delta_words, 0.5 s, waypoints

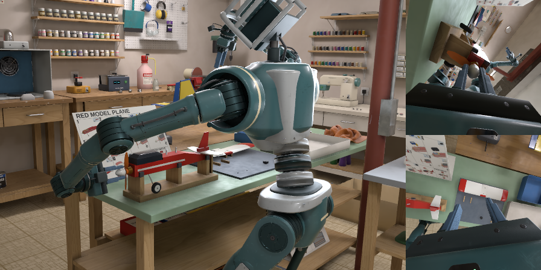R 73 57 1911, -23 94 26, 33 -17 93, 56. L -273 411 1392, 69 0 72, -22 -95 21, 25. Base. Camera 517, 0 19 98, 100 -2 0

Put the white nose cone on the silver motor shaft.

R right 0 tipaway 0 L right 3 away 3 tipaway 30 tipleft 31 close 3 B500500500
